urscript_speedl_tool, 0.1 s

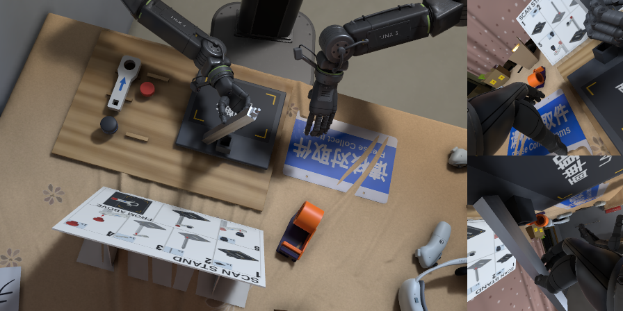R 83 1004 398, -18 -39 -91, 89 34 -32, 16, tips 12 25 104, 19 52 106, 4 54 106, -10 42 100, -24 47 92. L 287 1046 447, 0 100 0, 8 0 100, 81, tips 13 10 103, 18 -89 104, 3 -90 105, -11 -90 102, -24 -88 86. Base. Camera 1164, 9 95 30, 100 -9 0

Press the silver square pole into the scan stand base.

speedl(in_tool([0.011, 0.008, -0.006, 0.00, 0.00, 0.00]), a=5) # right
rq_move(253) # right
set_thumb([0.000, 0.000, 0.000]) # right
set_index([0.000, 0.000, 0.000]) # right
set_middle([0.000, 0.000, 0.000]) # right
set_ring([0.000, 0.000, 0.000]) # right
set_little([0.000, 0.000, 0.000]) # right
speedl(in_tool([-0.004, 0.002, -0.001, 0.00, 0.00, 0.00]), a=5) # left
rq_move(0) # left
set_thumb([0.000, 0.000, 0.000]) # left
set_index([0.000, 0.000, 0.000]) # left
set_middle([0.000, 0.000, 0.000]) # left
set_ring([0.000, 0.000, 0.000]) # left
set_little([0.000, 0.000, 0.000]) # left
set_base([0.000, 0.000, 0.00])
